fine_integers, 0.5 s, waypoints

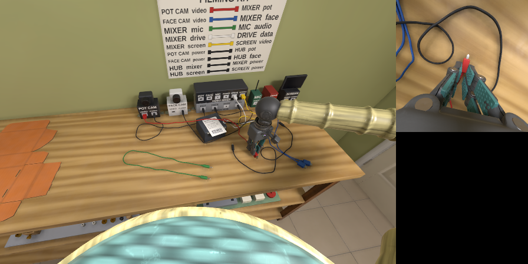R 580 -231 30, -3 -2 -100, -42 91 -1, 12. Base. Head 3 48. Camera 129 3 636, 67 3 -75, 5 -100 0
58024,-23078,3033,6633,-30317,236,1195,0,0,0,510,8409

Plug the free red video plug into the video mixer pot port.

58024,-23078,3633,6558,-29651,-3342,42,-2,1,6,510,8409
